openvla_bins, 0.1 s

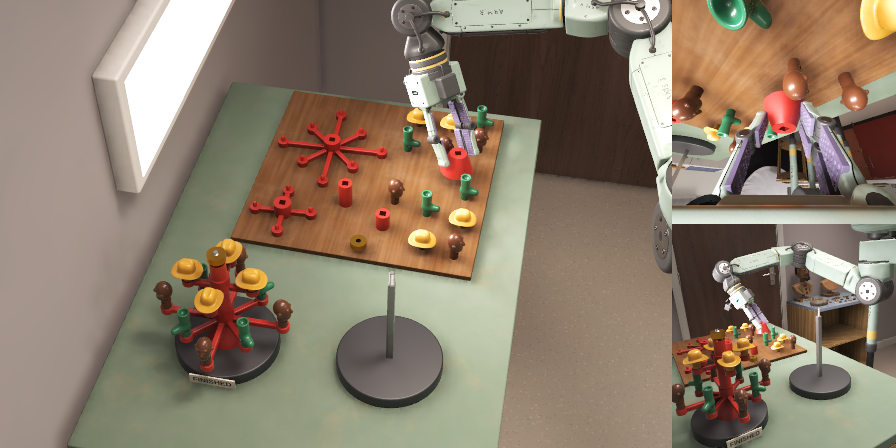R 204 -126 1884, 30 91 27, 84 -39 38, 41. Base. Camera 1320, -2 -70 -71

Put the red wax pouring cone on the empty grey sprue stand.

124 125 108 128 128 128 68 128 128 128
